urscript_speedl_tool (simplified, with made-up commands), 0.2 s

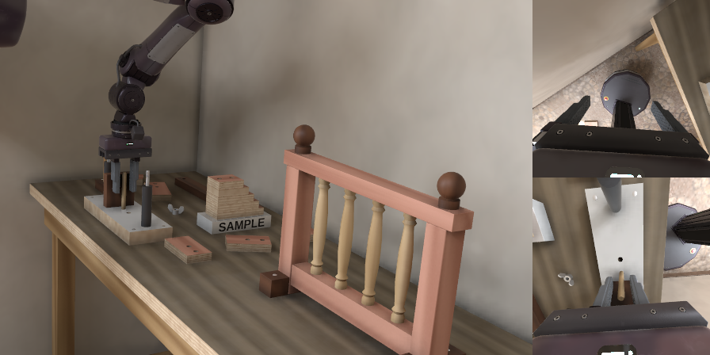R -296 456 1649, 0 100 0, -84 0 -54, 30. L -690 361 1733, 0 100 0, 100 0 -7, 110. Base. Camera 540, 2 24 97, 100 -7 0

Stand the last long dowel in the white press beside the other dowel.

right: speedl(in_tool([-0.038, -0.024, -0.256, 0.00, -0.01, 0.00]), a=5)
right: rq_move(179)
left: speedl(in_tool([-0.002, 0.000, -0.001, 0.00, 0.00, 0.00]), a=5)
left: rq_move(0)
set_base([0.000, 0.000, 0.00])
